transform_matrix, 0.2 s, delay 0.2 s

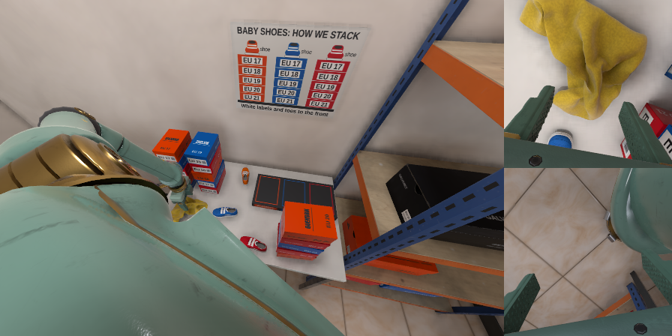R 26 -310 561, 0 0 -100, 1 100 0, 110. L 179 525 806, 1 0 -100, 77 63 0, 70. Base. Head 41 50. Camera 86 50 1505, 48 42 -77, 65 -76 0
right matrix: -1.000 0.013 0.001 0.026 0.013 1.000 0.005 -0.310 -0.001 0.005 -1.000 0.561; gripper: 0.110
left matrix: -0.633 0.774 0.008 0.179 0.774 0.633 -0.002 0.525 -0.006 0.005 -1.000 0.806; gripper: 0.070
base: 0.000 0.000 0.000
head: 0.714 0.880

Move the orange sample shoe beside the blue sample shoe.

left matrix: -0.634 0.773 0.006 0.179 0.773 0.634 -0.006 0.525 -0.009 0.001 -1.000 0.824
